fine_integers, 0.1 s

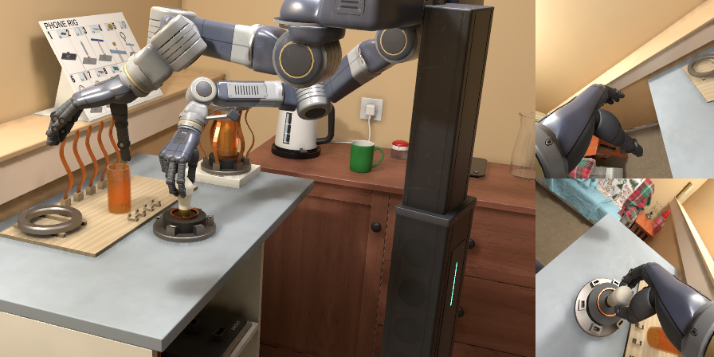R 449 130 108, -2 0 -100, -22 97 1, 33, tips 14 22 124, 24 70 125, 6 69 125, -10 41 57, -22 40 52. L 312 518 321, 17 9 -98, -86 -47 -20, 96, tips 15 12 123, 21 -106 124, 4 -106 125, -13 -107 122, -28 -104 102. Base. Camera -532 1236 637, 53 -79 -32, -82 -57 4
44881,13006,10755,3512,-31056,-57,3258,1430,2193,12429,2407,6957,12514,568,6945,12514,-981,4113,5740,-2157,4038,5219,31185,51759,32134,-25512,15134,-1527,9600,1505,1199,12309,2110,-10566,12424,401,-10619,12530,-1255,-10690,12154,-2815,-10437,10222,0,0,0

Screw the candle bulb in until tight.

44873,13009,10685,-941,-31235,-87,1809,1683,3722,12081,2294,6122,12328,555,6228,12304,-986,4170,5685,-2122,4047,5195,31175,51752,32141,-25505,15129,-1531,9600,1502,1198,12309,2112,-10565,12424,401,-10619,12530,-1256,-10691,12154,-2816,-10436,10223,-3,-1,-1
